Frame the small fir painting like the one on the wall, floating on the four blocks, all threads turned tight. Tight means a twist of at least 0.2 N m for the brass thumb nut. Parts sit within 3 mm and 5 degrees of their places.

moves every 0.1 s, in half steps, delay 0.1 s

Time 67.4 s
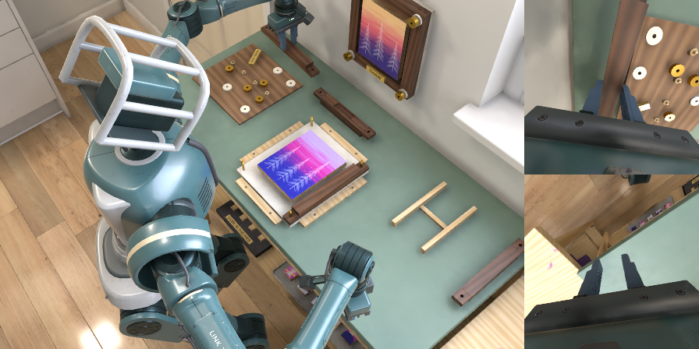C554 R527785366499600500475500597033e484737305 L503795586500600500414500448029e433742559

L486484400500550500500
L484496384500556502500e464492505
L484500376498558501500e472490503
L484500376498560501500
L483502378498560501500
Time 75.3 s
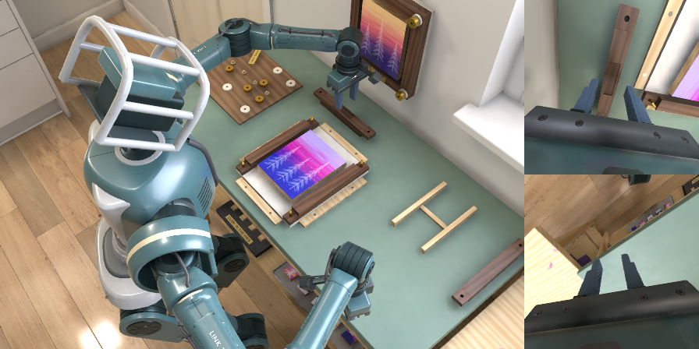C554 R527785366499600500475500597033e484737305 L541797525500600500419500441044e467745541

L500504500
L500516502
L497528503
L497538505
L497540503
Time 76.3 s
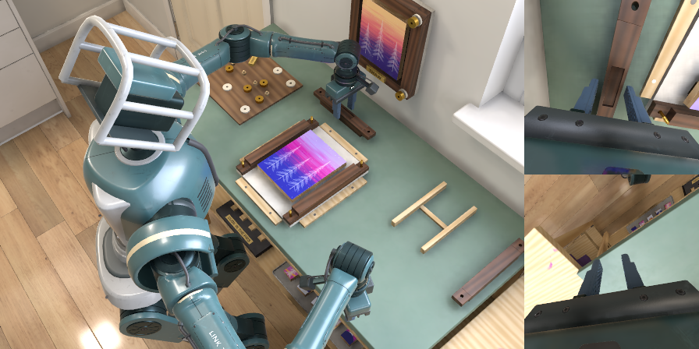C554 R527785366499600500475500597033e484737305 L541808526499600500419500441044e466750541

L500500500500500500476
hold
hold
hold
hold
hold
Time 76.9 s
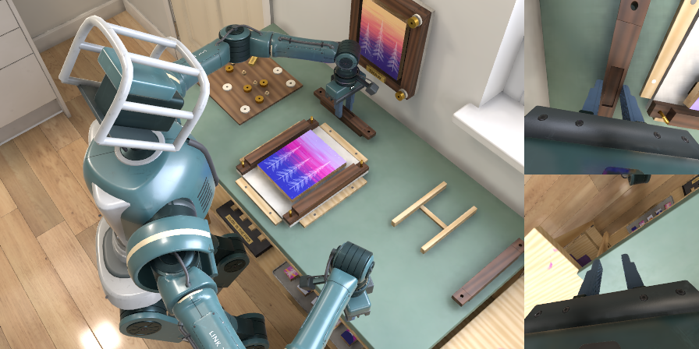C554 R527785366499600500475500597033e484737305 L541808526499600500419500441030e466750541

L500496500
L500476500
L499452498500502498500
L490436489500512500500e496470509
L483432479500526500500e491466512
L470446464500548500500e484478514
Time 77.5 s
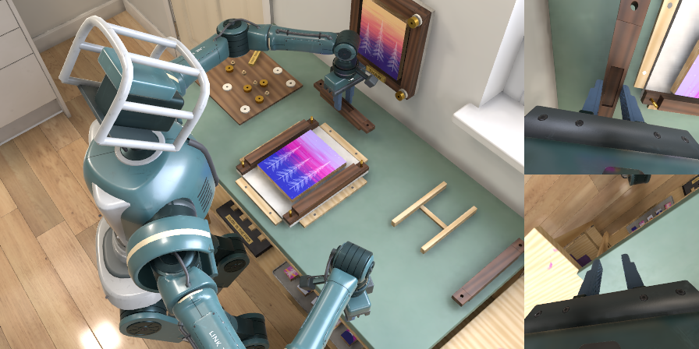C554 R527785366499600500475500597033e484737305 L539797525500600500416500446030e466746542

L457466450500570500500e482486516
L446486437500586500500
L438496428500596500500
L436498426498600500500
L437500424498602501500
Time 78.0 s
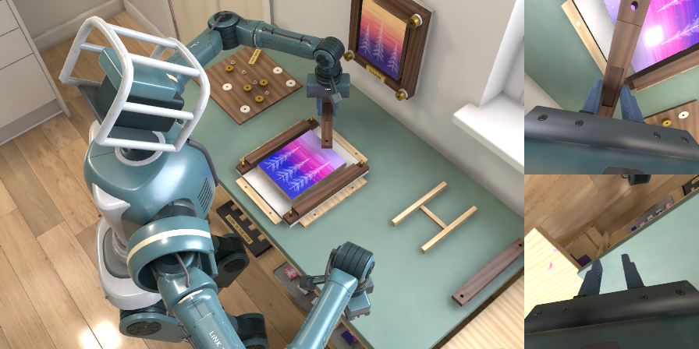C554 R527785366499600500475500597033e484738305 L525791509501600501402500519030e461743547

L437502424500602502500e498500501
L437500424500600500500e502496499
L437500424498600500500e505498497
L437500424498600501500e515502489
L437500424500602502500e522502485
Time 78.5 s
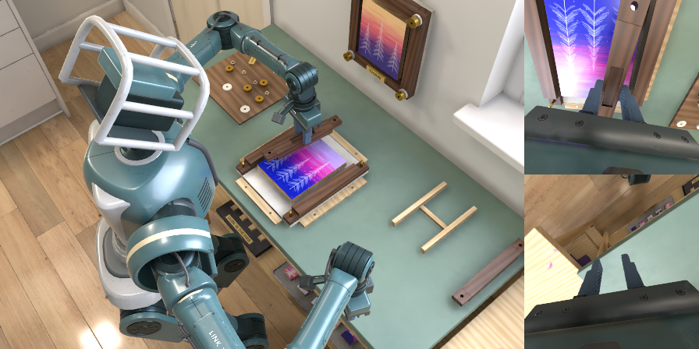C554 R527785366499600500475500597033e484737305 L506791486500600500470500595030e461743547

L439500425500602500500e528504480
L437500424500602500500e533504475
L436500426500600500500e539502469
L442500429498594501500e540500465
L448502437498584501500
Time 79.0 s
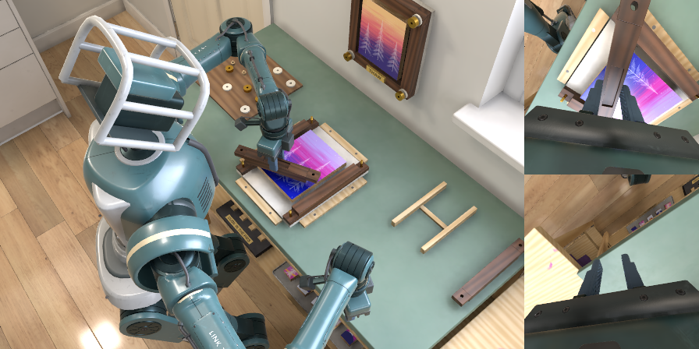C554 R527785366499600500475500597033e484737305 L490791467500600501553499585030e468744541

L463516458500558500500
L483528479500530500500
L496520493
hold
L500500500500500500500
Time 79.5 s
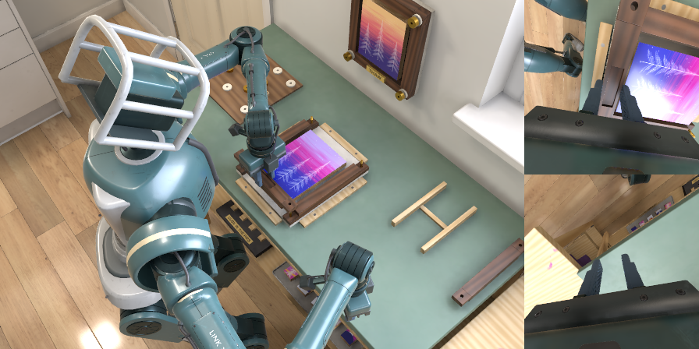C554 R527785366499600500475500597033e484737305 L483795459500600500581500559030e474746534

hold
L500500500
L500506498
L501514496
L501514496
L500512498
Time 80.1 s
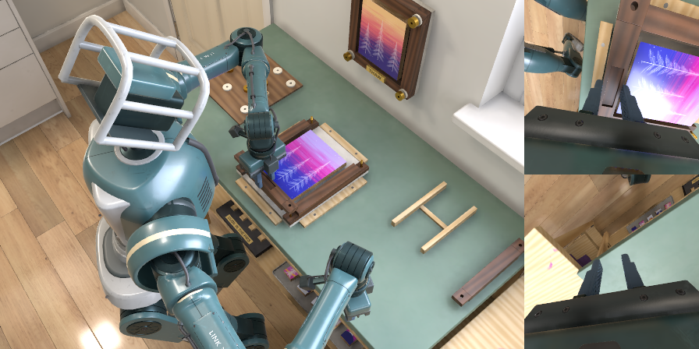C554 R527785366499600500475500597033e484737305 L483797459500600500581500559030e474747534

L500510500
L500510500
hold
hold
hold
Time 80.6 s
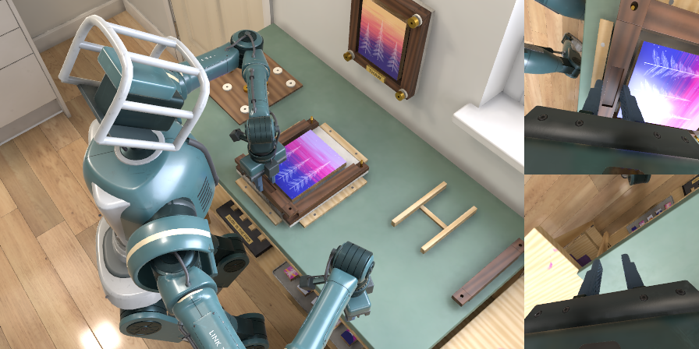C554 R527785366499600500475500597033e484737305 L483800458500600500581500559030e474749534

L498506500
L496512499
L498512500
L499508498
hold
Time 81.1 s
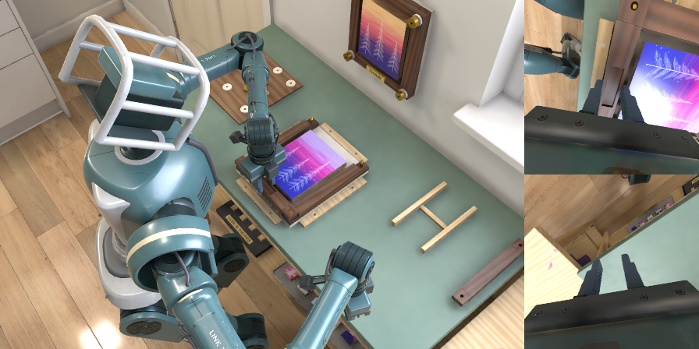C554 R527785366499600500475500597033e484737305 L483801458500600500581499559030e474750534

hold
L500504500
L500502500
L502502500
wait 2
L502502500
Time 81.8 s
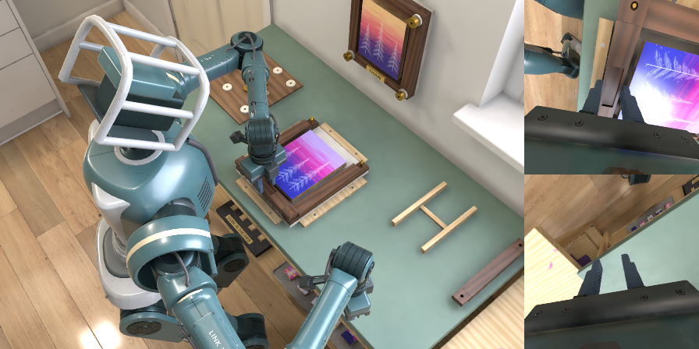C554 R527785366499600500475500597033e483737305 L483802458500600500581500559030e474750534

L500502500
L498502500
L498502500
hold
hold
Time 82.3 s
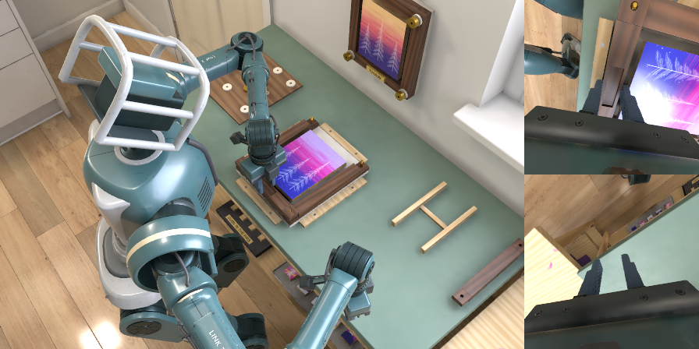C554 R527785366499600500475500597033e484737305 L483802458500600500581500559030e474750534

hold
L499506498
L499512498
L498514500
L498512500
hold
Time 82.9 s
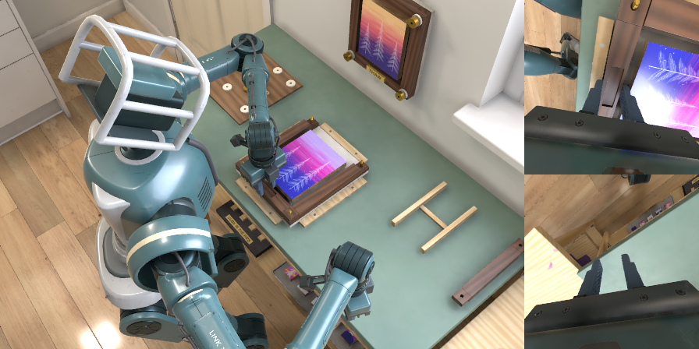C554 R527785366499600500475500597033e484737305 L483805458500600500581500559030e474751534

hold
R500500500500500500511 L498504500500500502510
L498504500500500502503
hold
hold
R502500499500502500500 L500496500
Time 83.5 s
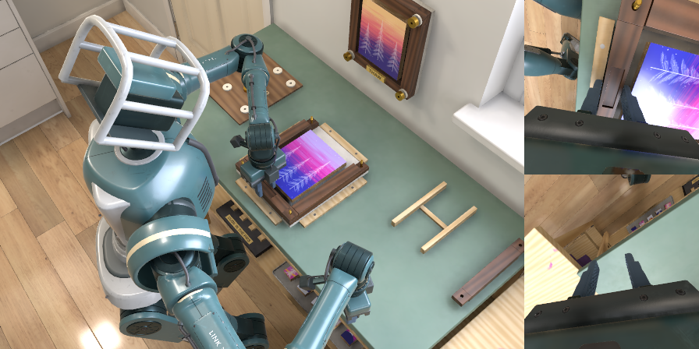C554 R527785366499600500475500597044e483737305 L483805458500600500581500559033e473752534

R512502495500518500500 L500478500
R523506491500538500500 L500458506
R537508485500560500500 L502450525
R549510477500578500500 L504452550
R555510477500590500500 L505464586
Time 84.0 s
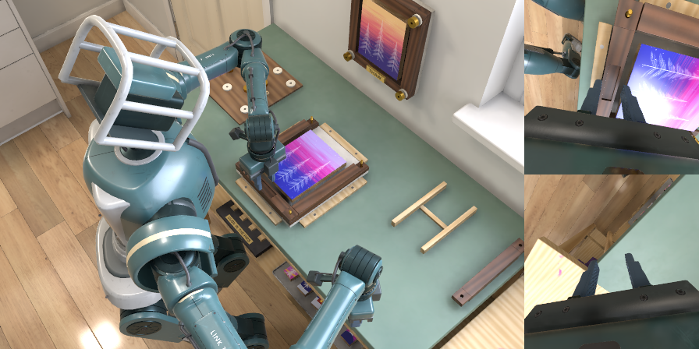C554 R532786364499600500502500600044e485737305 L483798461500600500581500559033e472748536

R560512476498596500500 L508474615
R560512474498596500500 L507480628
R558512474500594500500 L509480628500500500500
R558512474500596500500 L509480626
R558512474498594500500 L510480624500500500500
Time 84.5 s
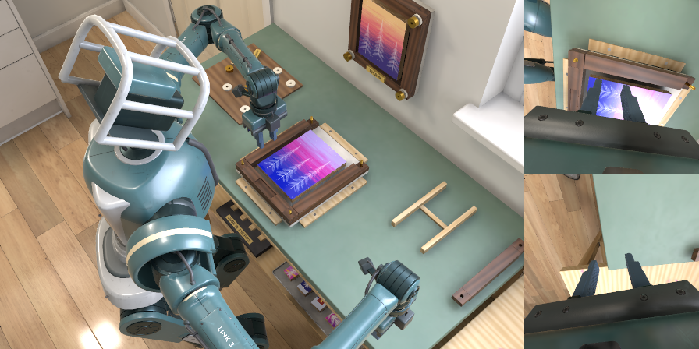C554 R549789356499600501584501554044e491740310 L486790494500600500581500559033e439741557

R558512475498594500500e524496519 L510480622
R558512474498596500500 L507480617500500498500e422484513
R558512474498594500500 L504484590e449484506
R558514474500594500500 L503490561
R560514474500596498500 L503498530
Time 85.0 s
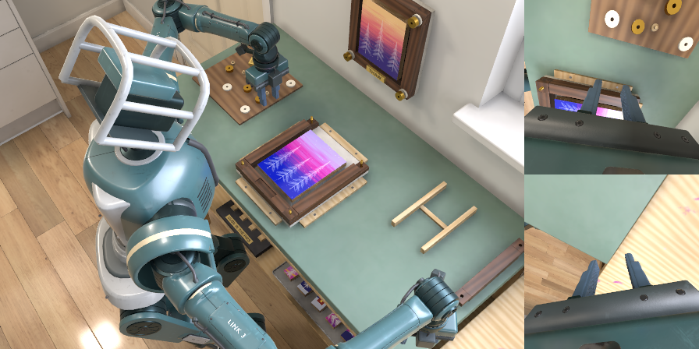C554 R564792349499600500597501476044e497739315 L488785522500600500581500559033e422738560

R560512476499594498500 L502500509
R556512475498590500500
R551510476498586500500
R540508481498566500500
R528504488500542500500
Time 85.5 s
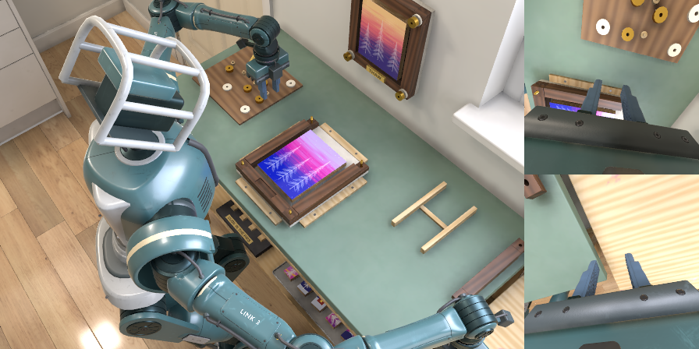C554 R579796342499600500543501410044e506741325 L488784526500600500581500559033e421738560

R514502493500522498500
hold
hold
hold
B500499501
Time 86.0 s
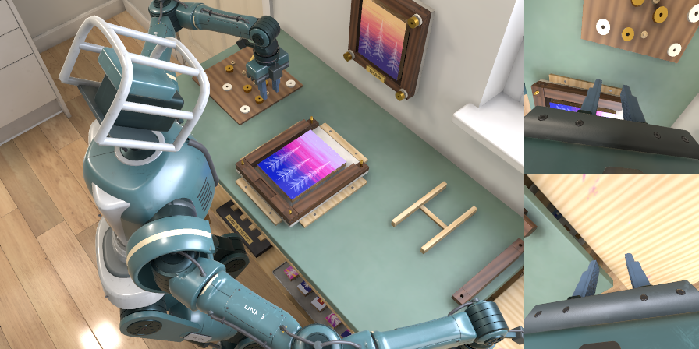C554 R583796340500600501524501403044e508741329 L488784526500600500581500559033e421738560

B501497509
R500500500 B502492524
B503485540
B504480553
B505477562
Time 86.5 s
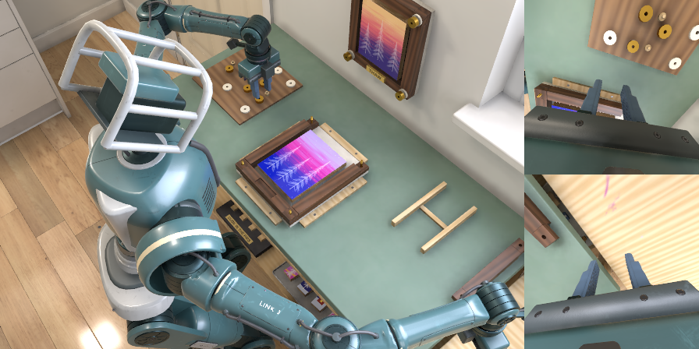C554 R592796351500600500533500405044e516741332 L481785528500600500575500566033e413738557

B506476567
B506477566
B506478562
B505481552
B503486538
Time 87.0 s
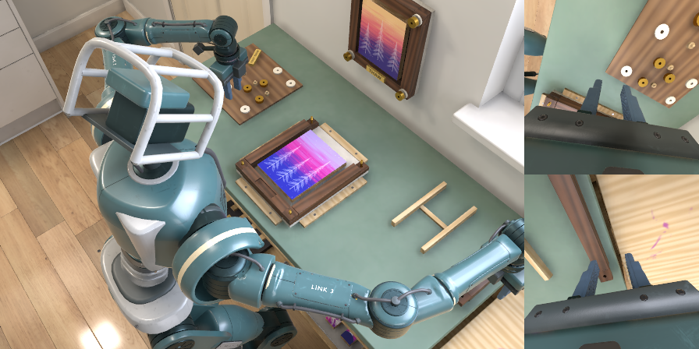C554 R611796384499600500555501416044e542741347 L461784529500600500557500582033e388738541

B501493522
hold
hold
hold
hold
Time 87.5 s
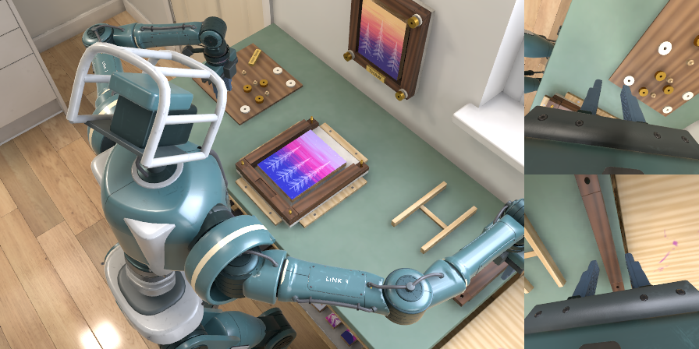C554 R614796393500600500559500419044e550741353 L456785528500600500552500585033e381738534

hold
R500514506
R503530511
R505538514500498500500
R505540514
R502534509
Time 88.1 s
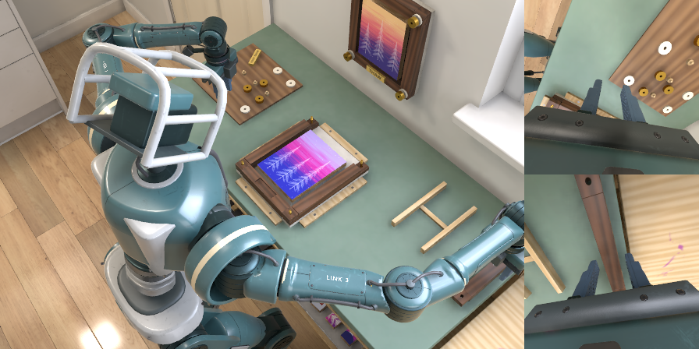C554 R614801394500600500560501420044e550743356 L456785528500600500552500585033e381738535

R501526504
R500514500
hold
hold
hold
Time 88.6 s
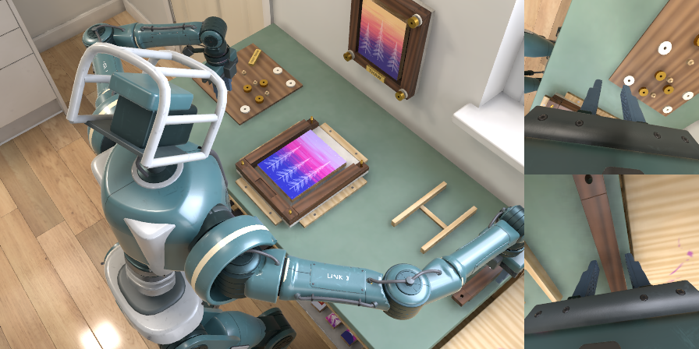C554 R615807396500600500560500420044e550746358 L456784528500600500552500585033e381738535

R500500500500500500476
hold
hold
hold
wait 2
R500488500
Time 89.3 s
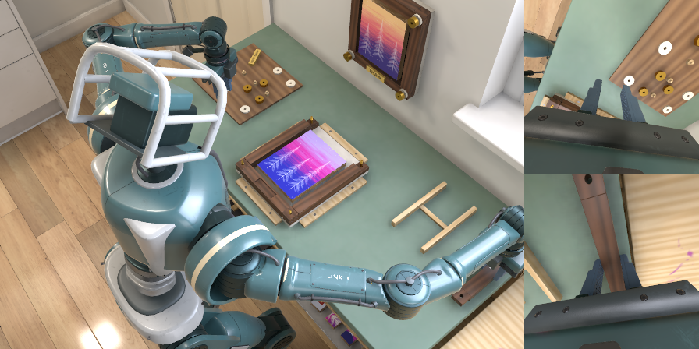C554 R615807396500600500560500420029e550746358 L456784528500600500552500585033e381738535

R500464500
R494442509500496500500
R482428520500490500500
R464436543500480500500
R444458568500470500500
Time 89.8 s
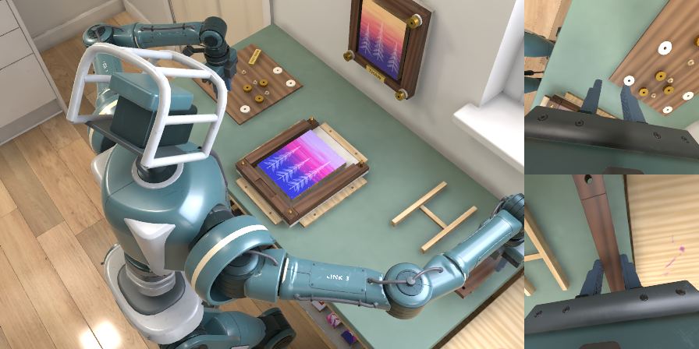C554 R613796398500600500563500422029e550741356 L456784528500600500552500585033e381738535

R426478587500462500500
R421492593500458500500
R418498597500456502500
R419500599500456502500
R419500599502456500500
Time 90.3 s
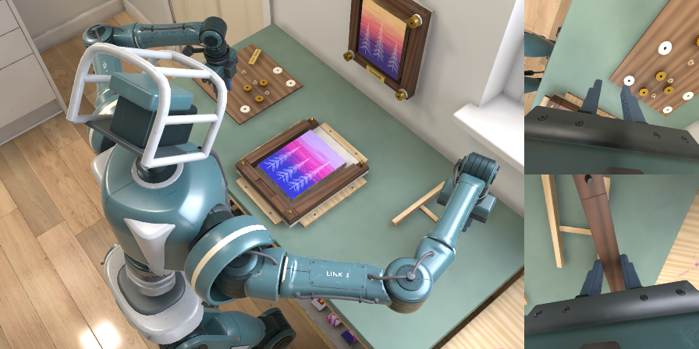C554 R592790424500600500588500453029e551740362 L456784528500600500552500585033e381738535

R420500597502456500500
R420498595502458500500
R420498595500458500500
R417498599500456500500
R420500597500456500500
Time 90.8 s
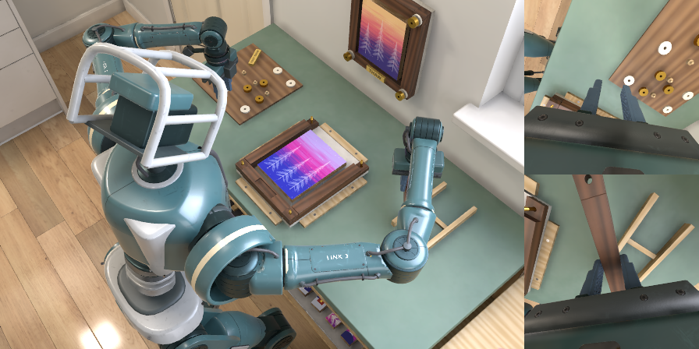C554 R572790448500600500599500489029e551741376 L456784528500600500552500585033e381738535

R420500595502456500500
R420498597502456500500
R420498597500456500500
R422498598500458500500
R422500596502458500500
